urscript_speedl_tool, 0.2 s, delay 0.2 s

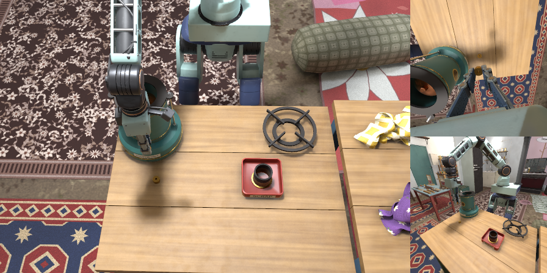R -189 905 521, -1 100 -1, 10 0 -99, 20. Base. Camera 1134, -2 86 52, 100 3 0

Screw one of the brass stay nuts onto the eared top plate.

speedl(in_tool([-0.045, -0.190, -0.114, 0.01, 0.00, -0.91]), a=5)
rq_move(255)
set_base([0.000, 0.000, 0.00])
